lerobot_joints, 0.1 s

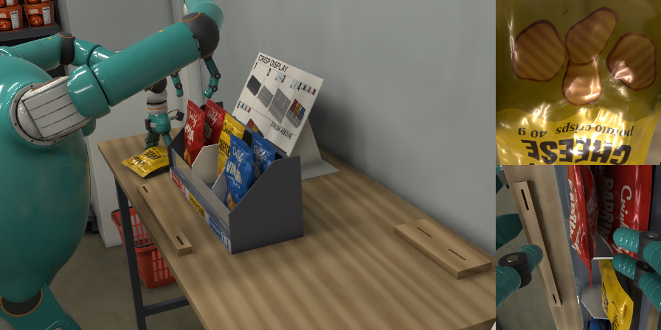R joints 114 38 -76 74 115 -101 82, 467 -34 222, -17 -1 -98, 93 -33 -16, 55, tips 0 -37 146, 12 35 147, -12 35 147. L joints 88 57 -86 101 -93 72 -28, 464 174 -21, 0 0 -100, -2 -100 0, 126, tips 0 76 144, 12 -77 145, -12 -77 145. Torso joints 473. Base. Camera -401 -1499 672, 53 76 -36, 80 -59 -7
{"right_j1.pos": 113.6, "right_j2.pos": 37.6, "right_j3.pos": -76.3, "right_j4.pos": 74.2, "right_j5.pos": 114.6, "right_j6.pos": -101.3, "right_j7.pos": 82.2, "right_grip.pos": 44, "right_thumb_x.pos": 0.0, "right_thumb_y.pos": -37.1, "right_thumb_z.pos": 145.6, "right_index_x.pos": 11.5, "right_index_y.pos": 35.0, "right_index_z.pos": 146.9, "right_middle_x.pos": -11.5, "right_middle_y.pos": 35.5, "right_middle_z.pos": 147.0, "left_j1.pos": 87.7, "left_j2.pos": 56.7, "left_j3.pos": -86.4, "left_j4.pos": 100.9, "left_j5.pos": -92.8, "left_j6.pos": 72.1, "left_j7.pos": -28.1, "left_grip.pos": 100, "left_thumb_x.pos": 0.0, "left_thumb_y.pos": 75.7, "left_thumb_z.pos": 144.4, "left_index_x.pos": 11.5, "left_index_y.pos": -76.9, "left_index_z.pos": 145.0, "left_middle_x.pos": -11.5, "left_middle_y.pos": -77.2, "left_middle_z.pos": 145.0, "t1.pos": 473.1, "forward.pos": 0.0, "left.pos": 0.0, "turn_left.pos": 0.0}

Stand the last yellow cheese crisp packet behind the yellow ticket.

{"right_j1.pos": 112.8, "right_j2.pos": 40.4, "right_j3.pos": -74.7, "right_j4.pos": 77.3, "right_j5.pos": 115.3, "right_j6.pos": -98.2, "right_j7.pos": 85.9, "right_grip.pos": 48, "right_thumb_x.pos": 0.0, "right_thumb_y.pos": -39.4, "right_thumb_z.pos": 145.6, "right_index_x.pos": 11.5, "right_index_y.pos": 37.6, "right_index_z.pos": 146.8, "right_middle_x.pos": -11.5, "right_middle_y.pos": 38.4, "right_middle_z.pos": 146.9, "left_j1.pos": 87.6, "left_j2.pos": 56.6, "left_j3.pos": -86.4, "left_j4.pos": 100.7, "left_j5.pos": -92.8, "left_j6.pos": 72.0, "left_j7.pos": -28.1, "left_grip.pos": 94, "left_thumb_x.pos": 0.0, "left_thumb_y.pos": 70.4, "left_thumb_z.pos": 145.6, "left_index_x.pos": 11.5, "left_index_y.pos": -65.4, "left_index_z.pos": 146.9, "left_middle_x.pos": -11.5, "left_middle_y.pos": -64.2, "left_middle_z.pos": 147.0, "t1.pos": 472.7, "forward.pos": -0.1, "left.pos": -0.1, "turn_left.pos": 0.0}
